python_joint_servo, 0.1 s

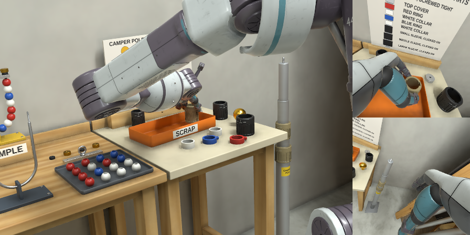R joints 7 106 9 134 70 -56 58, 540 -364 1166, 0 0 -100, 100 0 0, 119, tips 21 -14 152, 30 130 154, 6 130 155. L joints 65 46 -69 96 12 -50 127, 840 192 900, 48 -52 -71, -73 -68 1, 29, tips 22 -24 153, 22 -92 155, 9 -56 79. Torso joints 526. Camera -815 522 1367, 95 -15 -29, -18 -98 -7
right.servo_j([0.116, 1.846, 0.164, 2.338, 1.219, -0.970, 1.013])
right.gripper.move(0.119)
right.move_thumb(0.021, -0.014, 0.152)
right.move_index(0.030, 0.130, 0.154)
right.move_middle(0.006, 0.130, 0.155)
left.servo_j([1.129, 0.803, -1.196, 1.673, 0.203, -0.876, 2.212])
left.gripper.move(0.029)
left.move_thumb(0.022, -0.024, 0.153)
left.move_index(0.022, -0.092, 0.155)
left.move_middle(0.009, -0.056, 0.079)
torso.move(0.526)

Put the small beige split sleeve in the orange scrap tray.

right.servo_j([0.117, 1.845, 0.164, 2.338, 1.220, -0.971, 1.012])
left.servo_j([1.113, 0.795, -1.197, 1.655, 0.177, -0.863, 2.226])
left.gripper.move(0.014)
left.move_thumb(0.025, -0.054, 0.145)
left.move_index(0.027, -0.061, 0.146)
